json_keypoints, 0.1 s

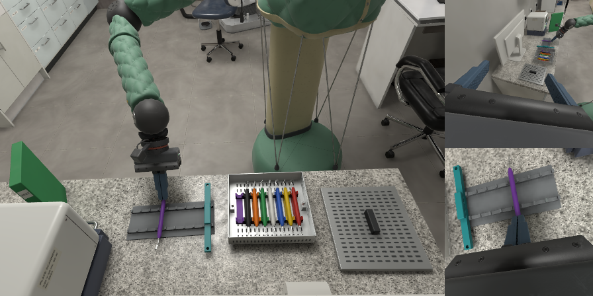R 519 -733 30, 55 -14 -83, -25 -97 0, 0. L 809 67 444, 10 -92 -37, -95 2 -31, 110. Base. Camera 955 -644 643, -65 13 -75, 28 96 -8
{"right": {"points": [453.6, -715.7, 128.7, 521.7, -722.6, 29.6, 516.5, -742.4, 29.6]}, "left": {"points": [797.1, 177.8, 488.7, 747.6, 68.4, 424.0, 871.2, 65.8, 464.3]}, "base": [0.0, 0.0, 0.000]}

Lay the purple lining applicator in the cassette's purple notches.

{"right": {"points": [453.5, -716.1, 139.5, 521.6, -723.3, 40.5, 516.6, -742.7, 40.5]}, "left": {"points": [796.9, 178.0, 488.9, 747.4, 68.5, 424.1, 871.0, 65.9, 464.5]}}
